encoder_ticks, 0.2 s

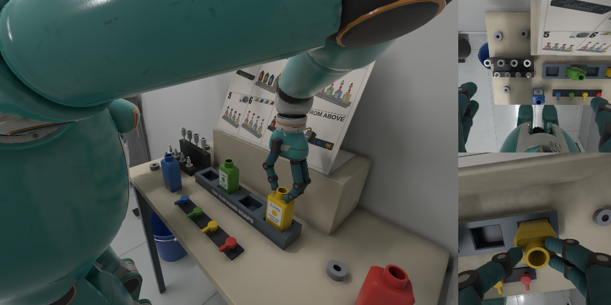R joints 100 83 -102 114 -81 70 -41, 404 -323 132, -3 -2 -100, -3 -100 3, 27, tips 0 -23 146, 12 20 147, -12 23 147. L joints 115 41 -59 80 -71 113 -19, 437 46 419, 0 0 -100, 0 -100 0, 126, tips 0 75 145, 12 -74 147, -12 -74 147. Torso joints 481. Base. Camera 57 -564 427, 55 71 -44, 79 -62 0
3191,2995,885,3340,1122,2839,1579,27,0,-23,146,12,20,147,-12,23,147,3358,2510,1377,2955,1235,3336,1831,126,0,75,145,12,-74,147,-12,-74,147,481,0,0,2048

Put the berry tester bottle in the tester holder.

3206,3019,903,3347,1140,2855,1554,57,0,-39,146,12,38,147,-12,38,147,3358,2511,1378,2955,1235,3336,1832,126,0,75,145,12,-74,147,-12,-74,147,481,0,0,2048
